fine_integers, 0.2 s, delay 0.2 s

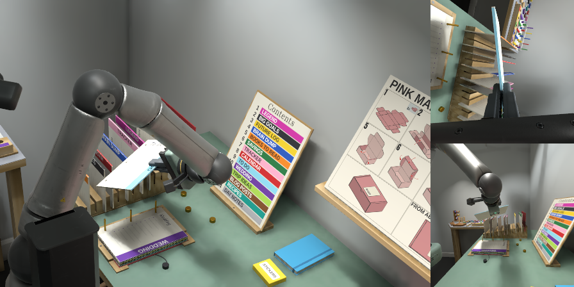R 200 -383 256, 88 22 -42, 34 33 88, 2. Camera -1069 356 1282, 68 -49 -54, -56 -83 6
19979,-38291,25636,11109,18378,9755,244

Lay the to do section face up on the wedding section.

16692,-36027,15616,12744,14222,11138,0
